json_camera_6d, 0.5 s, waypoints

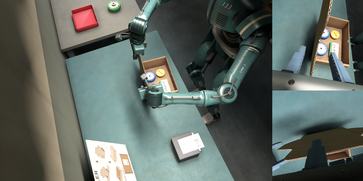R -5 -168 1184, -8 51 86, -22 -85 48, 0. L 62 -19 1196, -7 -25 97, 97 -23 1, 50. Base. Camera 1290, -10 -48 -87
{"right": {"position": [-0.005, -0.168, 1.184], "rotation": [-0.972, 0.154, -0.180, -0.223, -0.848, 0.480], "gripper": 0.000}, "left": {"position": [0.062, -0.019, 1.196], "rotation": [-0.224, -0.939, -0.261, 0.972, -0.235, 0.008], "gripper": 0.050}, "base": [0.000, 0.000, 0.000]}

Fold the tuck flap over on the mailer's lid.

{"right": {"position": [-0.005, -0.162, 1.193], "rotation": [-0.972, 0.154, -0.180, -0.223, -0.848, 0.480], "gripper": 0.000}, "left": {"position": [0.058, -0.035, 1.254], "rotation": [-0.224, -0.939, -0.261, 0.972, -0.235, 0.009], "gripper": 0.040}, "base": [0.000, 0.000, 0.000]}
